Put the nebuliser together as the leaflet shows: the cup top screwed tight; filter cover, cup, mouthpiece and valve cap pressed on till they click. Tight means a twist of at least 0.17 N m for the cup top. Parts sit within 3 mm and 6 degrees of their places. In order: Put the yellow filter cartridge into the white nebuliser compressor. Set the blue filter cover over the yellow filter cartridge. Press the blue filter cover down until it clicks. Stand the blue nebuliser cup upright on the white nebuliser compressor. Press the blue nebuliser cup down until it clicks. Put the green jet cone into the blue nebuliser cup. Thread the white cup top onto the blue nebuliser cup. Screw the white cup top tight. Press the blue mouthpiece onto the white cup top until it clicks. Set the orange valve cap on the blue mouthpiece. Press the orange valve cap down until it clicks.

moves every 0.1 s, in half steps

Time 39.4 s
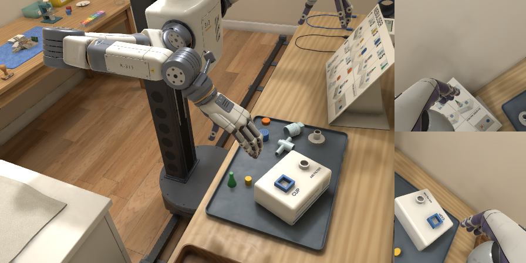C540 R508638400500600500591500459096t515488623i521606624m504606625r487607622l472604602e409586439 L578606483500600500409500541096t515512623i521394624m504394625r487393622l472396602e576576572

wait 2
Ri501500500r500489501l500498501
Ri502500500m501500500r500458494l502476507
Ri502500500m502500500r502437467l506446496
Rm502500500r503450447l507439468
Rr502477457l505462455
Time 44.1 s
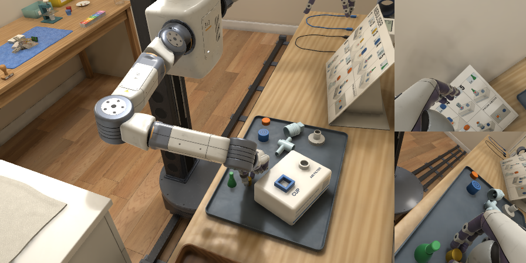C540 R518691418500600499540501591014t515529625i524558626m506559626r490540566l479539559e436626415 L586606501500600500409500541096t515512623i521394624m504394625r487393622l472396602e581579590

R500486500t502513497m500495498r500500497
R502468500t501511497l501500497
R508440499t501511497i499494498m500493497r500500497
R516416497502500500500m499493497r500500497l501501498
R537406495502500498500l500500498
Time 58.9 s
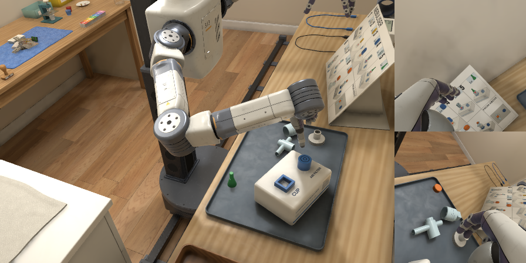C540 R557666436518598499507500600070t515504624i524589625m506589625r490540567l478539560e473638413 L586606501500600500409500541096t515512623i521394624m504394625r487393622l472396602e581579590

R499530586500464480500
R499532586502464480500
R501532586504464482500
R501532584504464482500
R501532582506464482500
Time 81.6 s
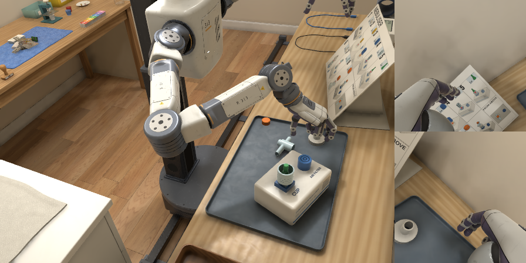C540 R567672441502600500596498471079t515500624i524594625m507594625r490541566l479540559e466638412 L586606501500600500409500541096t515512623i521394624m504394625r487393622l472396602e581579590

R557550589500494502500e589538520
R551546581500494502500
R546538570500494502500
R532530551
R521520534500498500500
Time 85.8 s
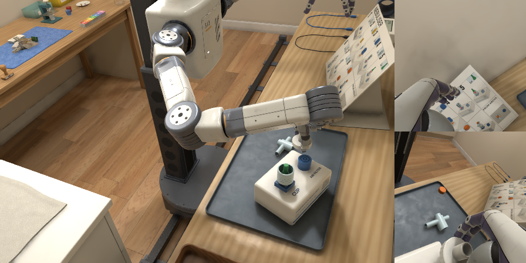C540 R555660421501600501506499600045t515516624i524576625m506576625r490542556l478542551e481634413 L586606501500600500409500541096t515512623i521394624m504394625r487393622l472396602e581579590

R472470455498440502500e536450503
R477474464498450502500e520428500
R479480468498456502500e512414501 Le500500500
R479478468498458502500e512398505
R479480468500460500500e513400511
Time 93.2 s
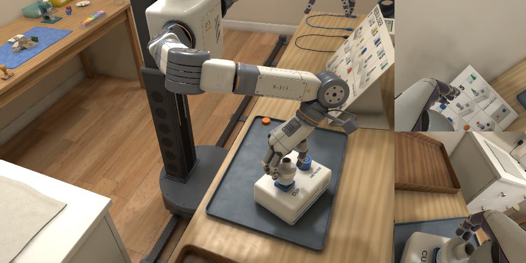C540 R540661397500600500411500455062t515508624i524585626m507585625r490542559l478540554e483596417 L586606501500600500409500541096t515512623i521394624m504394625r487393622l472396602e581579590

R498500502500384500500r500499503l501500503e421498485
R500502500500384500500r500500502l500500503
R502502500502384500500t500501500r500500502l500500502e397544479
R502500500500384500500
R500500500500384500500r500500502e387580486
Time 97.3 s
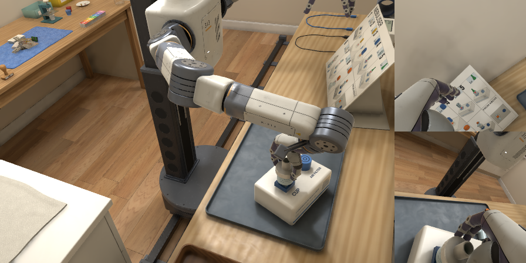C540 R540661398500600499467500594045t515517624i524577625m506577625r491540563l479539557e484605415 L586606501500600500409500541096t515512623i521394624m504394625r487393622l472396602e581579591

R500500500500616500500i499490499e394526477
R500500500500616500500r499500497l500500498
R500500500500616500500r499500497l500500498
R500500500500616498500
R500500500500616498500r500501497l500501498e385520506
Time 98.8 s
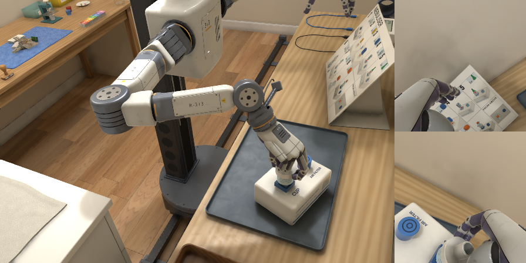C540 R540661398501600501570500429045t515517624i524576625m506576625r490542556l478542551e439617414 L586606501500600500409500541096t515512623i521394624m504394625r487393622l472396602e581579590

R500500500500594502500
R500500498498576502500
R500500498500560502500t507518497i498491498e555468495
R498500498500544502500
R498500498500532500500
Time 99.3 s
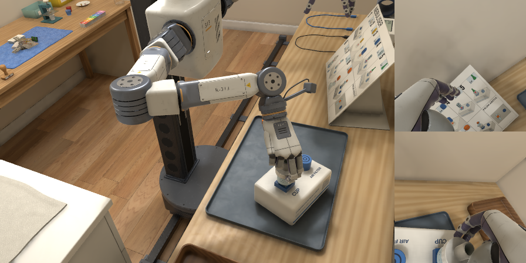C540 R540661398500600500519500402044t511517624i525575625m507577625r490542556l478542551e452609412 L586606501500600500409500541096t515512623i521394624m504394625r487393622l472396602e581579591

R498500500500522500500t510518497i497491499
R500500500500516500500
hold
Rt512518497
hold
Rt513519497
hold
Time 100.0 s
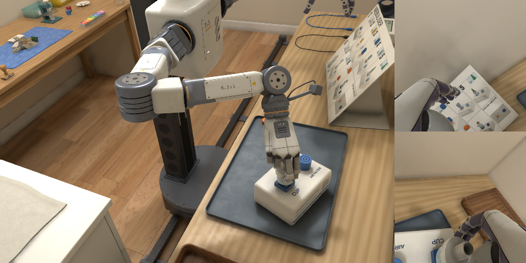C540 R540661398500600500509500400045t511516624i524576626m507577625r490542556l478542551e455608412 L586606501500600500409500541096t515512623i521394624m504394625r487393622l472396602e581579590

Rt508510499i499495499m500495499
Rt500501500i500499500m500499500
Rt500498500i500502500m500502500
Rt500496500i500504500m500504500
R500496500t502492500i500510500m500509500r500499502l500499501
R498484500t504493500i500508500r500499504l500498504
R500468500500502500500t503496500m499504500l501497504
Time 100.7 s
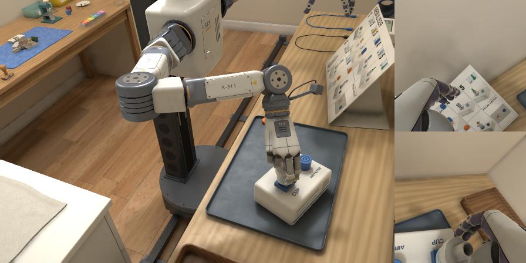C540 R540660398500600500508500400061t512509624i524585626m507585626r490542558l478541552e455608412 L586606501500600500409500541096t515512623i521394624m504394625r487393622l472396602e581579591

R500452500t503499500i500501500r500499506l501499505
R500448500
R500458500t501501500r500499505l500500503
R500474500r500500502
Rr500500502l500500502
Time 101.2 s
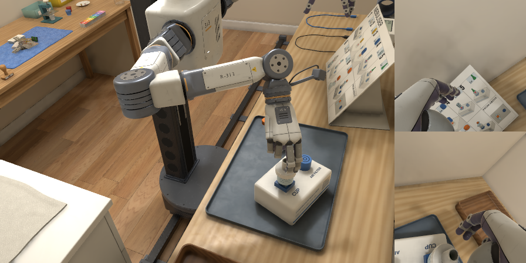C540 R540650398500600500507500400063t515508624i524586626m506586626r490540565l478539558e455606412 L586606501500600500409500541096t515512623i521394624m504394625r487393622l472396602e581579591

hold
hold
Rt500499500i499500500
Rt500496501i498505501m499491498
Rt500489501i495512500m499473483
Rt500483499i493517498m500461461
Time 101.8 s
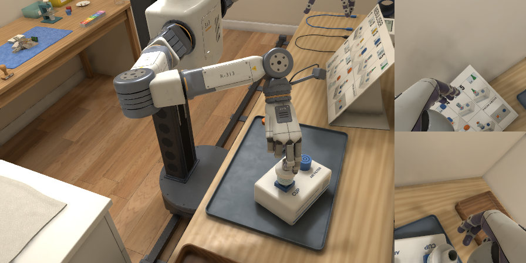C540 R540650398500600500507500400064t514501625i521595626m505565615r490540566l478540559e455606412 L586606501500600500409500541096t515512623i521394624m504394625r487393622l472396602e581579590

Rt501484498i494514497m501471456
Ri496508498m501487468
hold
Rm500499495
hold
R500494500t500511502i500489502
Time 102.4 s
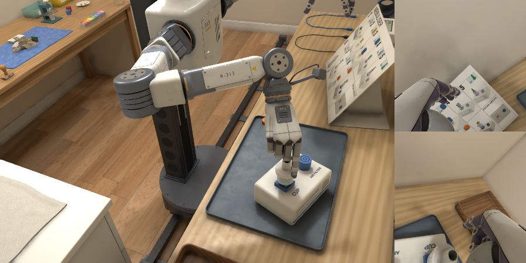C540 R540650398500600500507500400072t515487623i515606624m506544574r490540566l478540559e455606412 L586606501500600500409500541096t515512623i521394624m504394625r487393622l472396602e581579590

R500482502500498500500t500512502i500488502e500488502
R503474512500488504500t500514501i500487501
R505480531499468510500t500510500i500489500
R508496549497448514500t500509500i500489500
R509514559495436516500t500511500i500489500
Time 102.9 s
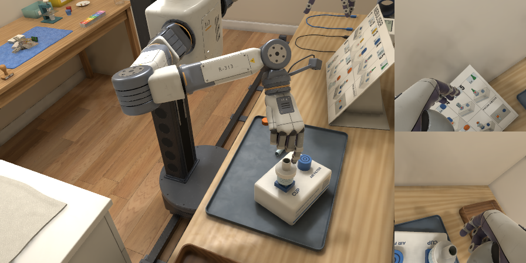C540 R541647403495600499525500403044t515505625i515586626m506544574r490540566l478540559e454604413 L586606501500600500409500541096t515512623i521394624m504394625r487393622l472396602e581579591

R511528561495434516500t500510500i500491500
R511534561493434513500t500508500i500496500
R509534561491434513500t500499500i500497500e490506501
R507534561489434511500t500504499i500491499m500500498r500500499l501500499
R507534561487434511500t500500499i500498499m501500500r499500500l501499501
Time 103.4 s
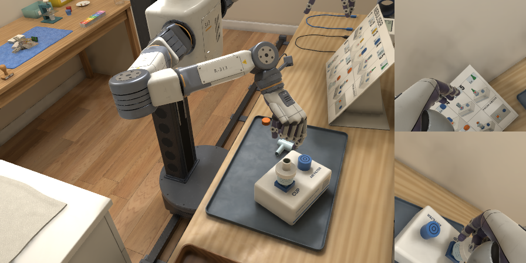C540 R543654417487598486573500432030t515514625i515576626m506544574r490540566l479540559e452606413 L586606501500600500409500541096t515512623i521394624m504394625r487393622l472396602e581579590

R507536561487434509500t500509499i500493499m500500499r500500499l500500499
R507536563487434509500t499500500i500504500m500500501r500500501l500500501
R507536563485434507500
R505534561484436505500
R505534561484436503500t500499500e492506499
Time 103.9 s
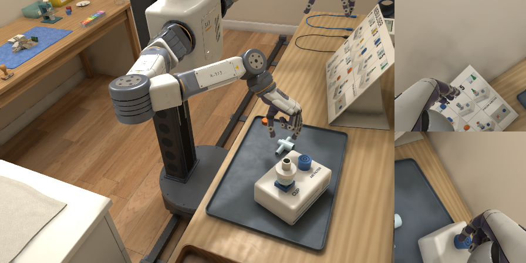C540 R545662431493594467598500480028t515517624i515576625m506543574r490540566l479539560e451610412 L586606501500600500409500541096t515512623i521394624m504394625r487393622l472396602e581579590

R505536561486434501500
R503536560484434499500
R501536560484434497500
R503536558484434495500
R503538556487434493500
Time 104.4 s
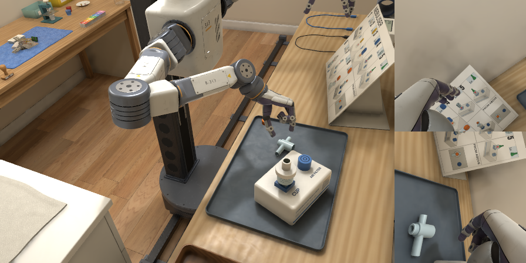C540 R546671446516588456594501535028t515517624i515577625m506543574r490540566l479539560e449613412 L586606501500600500409500541096t515512623i521394624m504394625r487393622l472396602e581579590

R502540552487434491500e484532501
R500544546489438491500e480532498
R499546532491446491500
R500546520493460491500
R499538510496478496500
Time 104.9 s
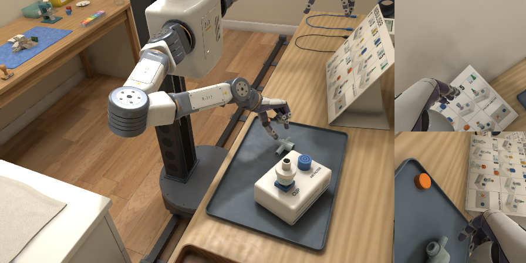C540 R548681456542582462567500574028t515517624i515577625m506543574r490540566l479539560e446619412 L586606501500600500409500541096t515512623i521394624m504394625r487393622l472396602e581579591

R500528504
hold
R500504500
hold
hold
R500520500t500505500i499496500
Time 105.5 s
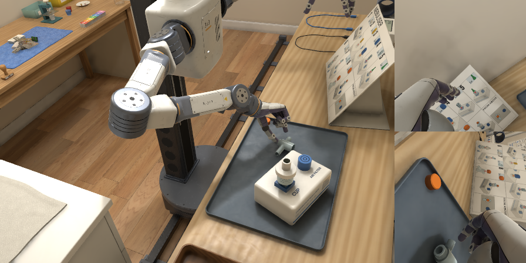C540 R548685456544582463564500577028t515517624i515577625m506543574r490540566l479539560e447620412 L586606501500600500409500541096t515512623i521394624m504394625r487393622l472396602e581579591

R500538502
R498544502t500505500i500496500
R500534500t500504500i500496500
R500520498t500504500i500496500
R500508500t500504500i500496500
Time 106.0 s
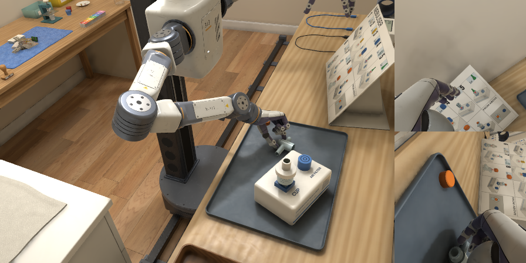C540 R548693456544582463564500576019t515523624i515571625m506543574r490540566l479539560e449622412 L586606501500600500409500541096t515512623i521394624m504394625r487393622l472396602e581579591

Rt500504500i500496500
Rt500504500i500496500
Rt500504500i500496500
Rt500504500i500496500
Rt500504500i500496500
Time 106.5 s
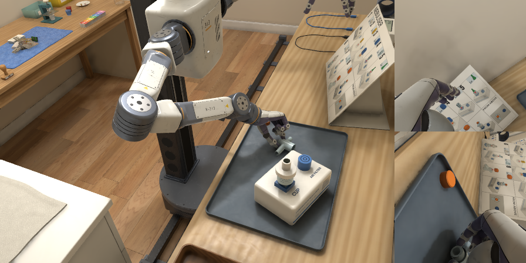C540 R548693456544582463564500576010t515529624i515566625m506543574r490540566l479539560e449622412 L586606501500600500409500541096t515512623i521394624m504394625r487393622l472396602e581579591

R500498500t500504500i500496500
R500486500t500503499i500497499
R500472500502500502500t501510497i502490497m500500498r500500498l500500498
R502464502511500511500t502517494i503483494m500500497r500500497
R504464502520500524500t502519494i503482494m500500497l501500497
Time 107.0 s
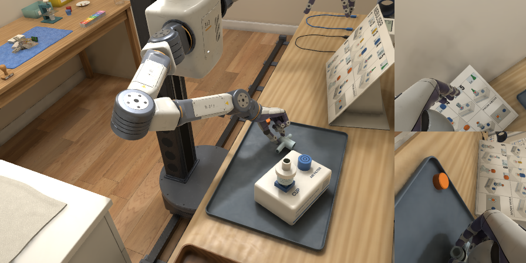C540 R547688457542584465564500577007t515532624i516563625m506544572r490540565l479539558e448620412 L586606501500600500409500541096t515512623i521394624m504394625r487393622l472396602e581579591

R508466505527500534500i502482494m500500497r500500497
R509470509533500541500t501518494m500500497r500500497l501501498e537476495
R509474513538500545500i503482494m500500497r500500497l500500498e547486496
R508478519542500550500m500500497r500500497l500500498
R510480523546500552500
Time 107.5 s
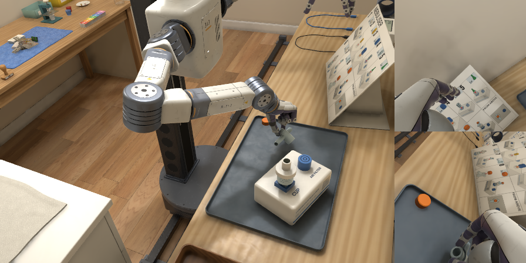C540 R548682460510599490564501577006t515532624i516563625m506544568r490540561l479540555e458615411 L586606501500600500409500541096t515512623i521394624m504394625r487393622l472396602e581579591

R514484527548502554500m500500497r500500497l500501498
R514490527546502554500
R514494527546500554500m500500497r500501498l500501498
R512496527546500554500e583516511
R512500527546500554500e583520515
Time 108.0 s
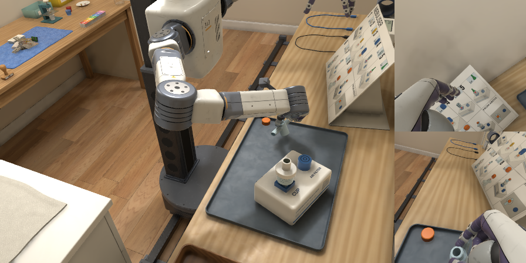C540 R550679468466590528564500577006t515532624i516563625m507544564r491541558l479541552e477616412 L586606501500600500409500541096t515512623i521394624m504394625r487393622l472396602e581579591

R512502527544500552500m500501499r499501499l500501499e573540514
R510508525540502548500e557560515
R506514521535502541500e545574516
R503520512524500528500t503518494r500501499e527560512
R501518506511500513500e511534507
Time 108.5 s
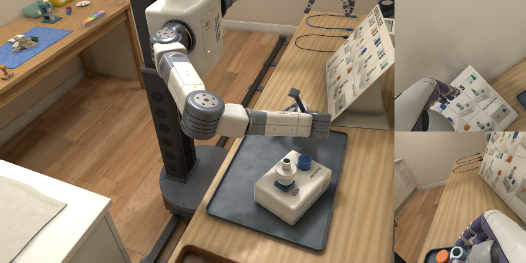C540 R551680474439559552564500577007t515532624i516563625m507545563r490542556l478542551e490629416 L586605501500600500409500541096t515512623i521394624m504394625r487393622l472396602e581578591

R500514502504500504500e502516502
hold
hold
hold
R498502502496500496500
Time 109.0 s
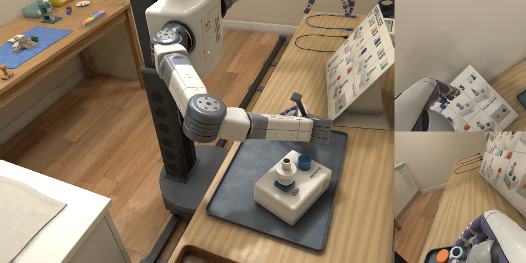C540 R551682474438557553564500576007t516532624i516563625m507545563r490542556l478542551e491631416 L586606501500600500409500541096t515512623i521394624m504394625r487393622l472396602e581579590

R496506504493502491500e482502494
R494508503491502487500
R492512503493502487500e474512494
R494512503495500492500
R498510502
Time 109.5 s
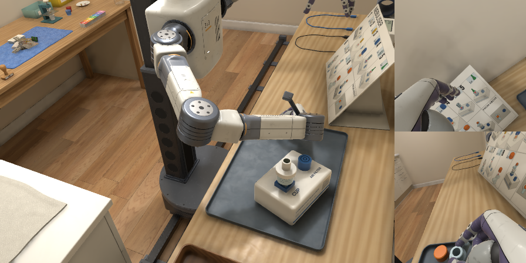C540 R549684475443565550565499576007t516532624i516563625m507545563r490542556l478542551e487632415 L586606501500600500409500541096t515512623i521394624m504394625r487393622l472396602e581579590

hold
hold
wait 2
Rt500510497i501491497
Rt501500500i500499500
Rt500498500i500502500
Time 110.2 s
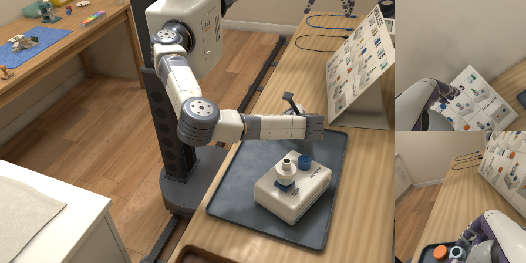C540 R550685475443565550565499576008t517531624i516563625m507545563r490542556l478542551e487633415 L586606501500600500409500541096t515512623i521394624m504394625r487393622l472396602e581579591

Rt500496500i500504500
R500490500t499492500i500509500m500499503r500499502l500499501
R500476500t499491500i500509500m500499506r500497503l500500503
R500456500t499494500i500505500r500499506l500499504
R500448500t499498500i499501500m500500506r500499504
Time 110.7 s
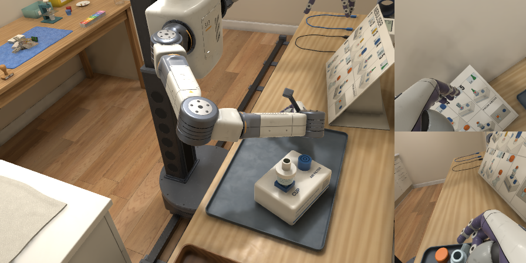C540 R550681475443565550565499576022t516521624i516573625m507544568r490540559l478541554e486631415 L586606501500600500409500541096t515512623i521394624m504394625r487393622l472396602e581579591

R500454500m500500506r500500503l501498505
R500468500r500500502l501498503
R500484500r500500502l501499503
R500494500r500500502
Rr500500502
Rr500500502l500500501
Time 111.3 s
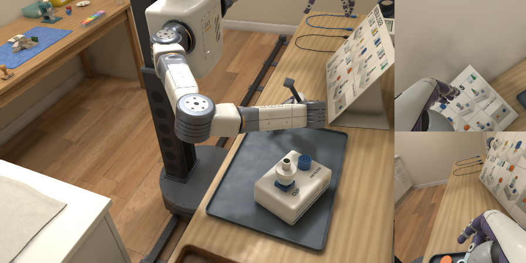C540 R550673475443566550565499576022t515521624i515573625m507543574r490540565l479539559e485629414 L586606501500600500409500541096t515512623i521394624m504394625r487393622l472396602e581579591

hold
Rt500499500i500501500m500500501
Rt500492501i501510502m499501512
Rt500480502i503521502m498512533
Rt500472500i507527500m497537547
Rt500475497i506521497m500558537
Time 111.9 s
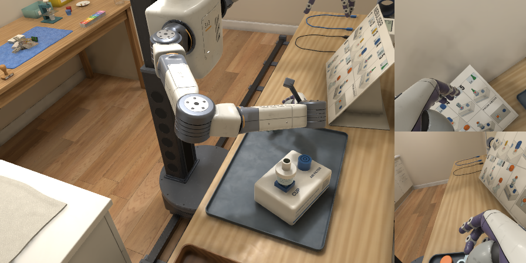C540 R550674475443565550565499576069t515497626i520597626m504565617r490540566l479539560e485629414 L586606501500600500409500541096t515512623i521394624m504394625r487393622l472396602e581579591

Ri506513497m502546517
Rm502529502
hold
hold
R500498500496506496500t500511501i500488501m500488500
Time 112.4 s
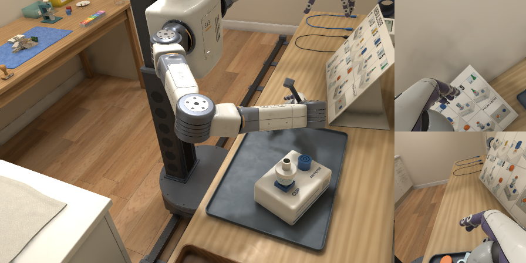C540 R550674475443566550565499576096t515488623i524606624m506606625r490540566l479539560e485629414 L586606501500600500409500541096t515512623i521394624m504394625r487393622l472396602e581579591

R498496500491514489500m500488500
R494494499480526480500t500515501i500487500m500488500
R492494501470538473500t500512500i500488500m500488500e419464483
R490496503462546471500t500513500i500487500m500488500
R492498505460548473500t500513500i500487500m500488500
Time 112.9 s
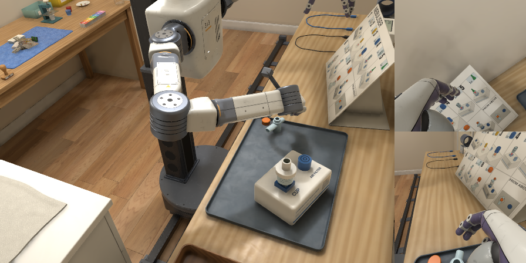C540 R549674475470584545583500555059t515510624i524583625m506584625r490540566l479539560e471623411 L586606501500600500409500541096t515512623i521394624m504394625r487393622l472396602e581579590

R492500505458548476500t500503500i500499500m500499500
R496500506456548480500t500509499i500497500m500497499r500500499l500500499
R495500508455548484500t500503500i500497500m500496500r500500501l501500500e478466500
R497500508455546486500i500496500e506470501
R499502506457542490500t500504500i500497500r500501500
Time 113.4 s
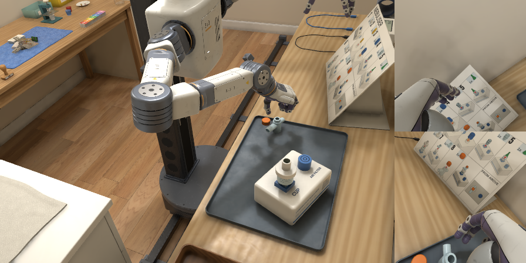C540 R548674476496598517598501519045t515517624i524577625m506577625r490540566l479539560e462615411 L586606501500600500409500541096t515512623i521394624m504394625r487393622l472396602e581579591

R502502504460540493500t500499500i500499500
R504506502470530495500t500499500
R504510500484518497500
R502510500r500500501
R500508500498502500500
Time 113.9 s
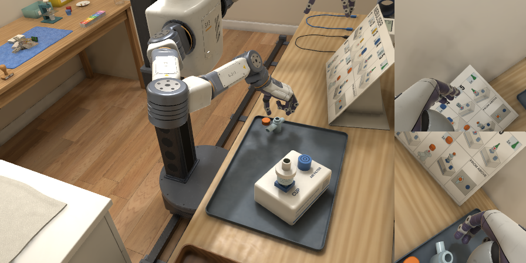C540 R549676476500600501600500502045t515517624i524576625m506577625r490541566l479539560e471614411 L586606501500600500409500541096t515512623i521394624m504394625r487393622l472396602e581579590

hold
R500500500
hold
R500506500t500505500i500495500m500495500
R498524500500502502500
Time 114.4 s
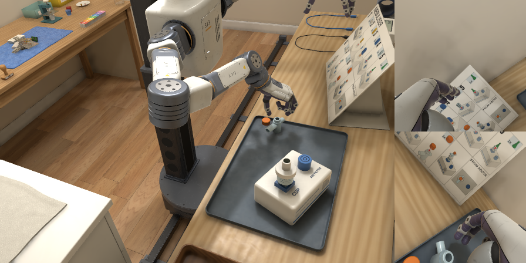C540 R549677476500600500600500502040t515519624i524574625m506574625r490541566l479539560e471614411 L586606501500600500409500541096t515512623i521394624m504394625r487393622l472396602e581579590

R498538500i500495500m500495500
R498538500t500504500i500495500m501495500
R500530500500502500500t500504500i500495500m501495500
Rt500504500i500495500m500495500
Rt500504500i500495500m500495500
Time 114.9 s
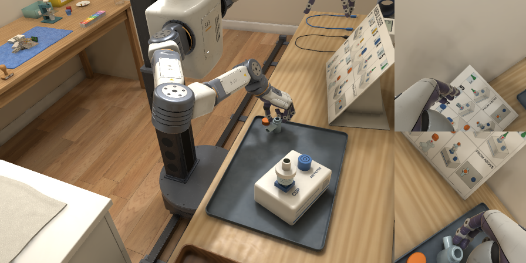C540 R549684476499600500600501500026t515525624i524566625m506567625r490541566l479539560e473618411 L586606501500600500409500541096t515512623i521394624m504394625r487393622l472396602e581579590

Rt500504500i500495500m500495500
Rt500504500i500495500m500495500
Rt500505500i500495500m500495500
Rt500505500i500495500m500495500
Rt499500500i500494500m500499500
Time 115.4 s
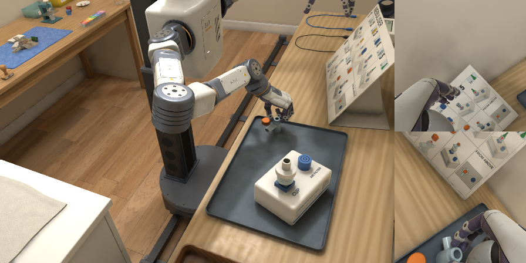C540 R549683476500600500600500500017t515528625i524560626m507561626r490541566l479539560e473617411 L586606501500600500409500541096t515512623i521394624m504394625r487393622l472396602e581579590

R498496498500498500500t500505499i499498499m500497499
R499484494500494500500t501513496i499496498m499494497r500500498l500500498
R498466480500484500500t502518495i498495498m499493497r500500497l500500497e460476497
R494452451500468500500i499494497m499492496e422476497
R492444427500456498500t502515496i499492497m500491496r500500497l500500497
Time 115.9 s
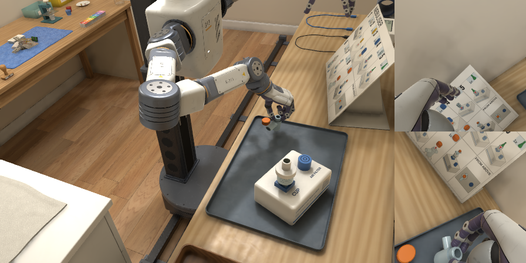C540 R548677470499600500599501515014t515531624i524560625m506560625r490540564l479539557e466614411 L586606501500600500409500541096t515512623i521394624m504394625r487393622l472396602e581579591

R489442413500448498500i499490497r500500497
R490440409500446498500t502517495i498490497l501500498
R490440407500444498500t502519493i497489496m500491496r500500497l501501498
R490440407502442498500t502520493l500501498
R490438403502438498500r500500497l500500498
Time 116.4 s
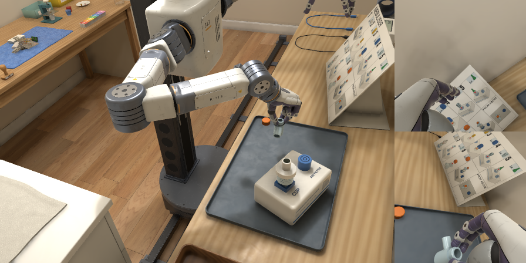C540 R545662447501600500583499556014t515531624i524559626m507559625r491540559l479540553e447615412 L586606501500600500409500541096t515512623i521394624m504394625r487393622l472396602e581579591

R489436399502438498500l500500498
R489436399500436498500
R489434399500436498500r499501498l500501499
R491436399500436498500e558470497
R489436397500436500500
